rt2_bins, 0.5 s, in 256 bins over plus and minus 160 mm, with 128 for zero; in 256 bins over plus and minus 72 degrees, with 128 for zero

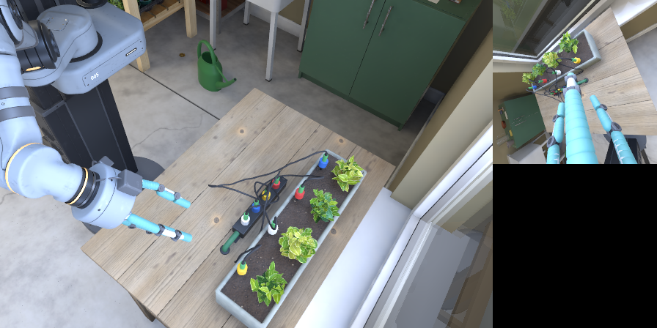R 625 -212 282, 47 45 -76, 33 -89 -32, 70. Base. Camera 904 -417 973, -30 49 -82, 80 59 5

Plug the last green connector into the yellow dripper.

0 121 126 135 128 128 128 116 128 128 128
